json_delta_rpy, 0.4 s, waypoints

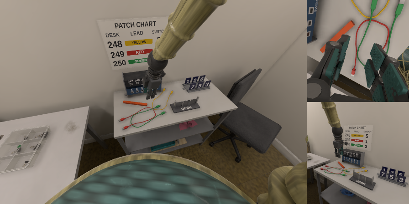R 588 76 187, 15 21 -97, -86 -46 -23, 38. Camera 130 6 610, 68 7 -73, 10 -100 0

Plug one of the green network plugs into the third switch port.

{"arm": {"position": {"x": 36.9, "y": -23.0, "z": -121.4}, "rotation": {"roll": -20.7, "pitch": 3.6, "yaw": 3.1}}}
